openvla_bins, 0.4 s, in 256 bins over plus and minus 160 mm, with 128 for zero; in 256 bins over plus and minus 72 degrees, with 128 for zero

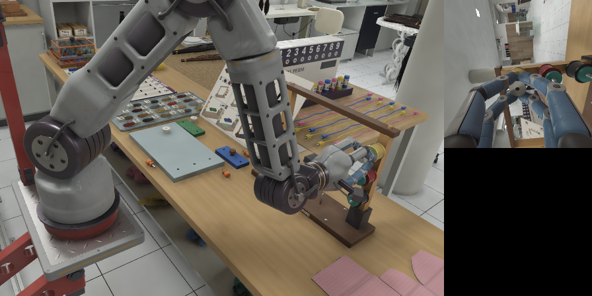R 310 20 796, 80 -22 55, -15 83 54, 1, tips 19 -9 146, 18 8 146, -18 8 146, -18 -8 146. Base. Camera 648, 8 -86 -51

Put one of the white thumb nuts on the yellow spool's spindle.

132 127 131 146 123 140 3 128 128 128 128 128 128 128 128 128 128 128 128 128 128 128
